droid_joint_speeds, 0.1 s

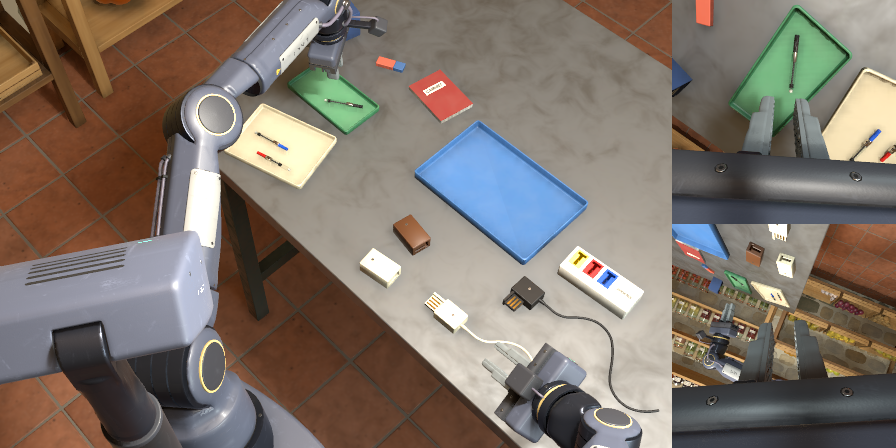R joints 24 20 26 118 43 43 -146, 412 -52 1023, 12 84 -53, -89 -15 -44, 17. L joints 39 57 38 33 126 -77 107, 612 568 939, 16 13 -98, -78 -59 -21, 17. Torso joints 506. Camera -40 -347 2158, 31 45 -84, 79 -62 -4

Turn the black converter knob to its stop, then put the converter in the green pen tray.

done
